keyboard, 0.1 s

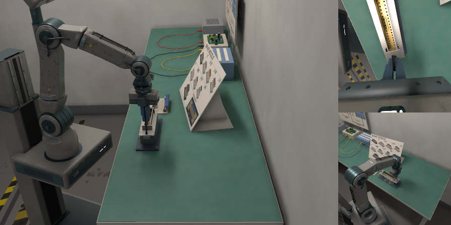R -129 771 1330, 0 100 0, 98 0 -19, 5. Base. Camera 909, -2 49 87, 100 5 0

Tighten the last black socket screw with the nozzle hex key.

> a1 r12 w2 q1 x5
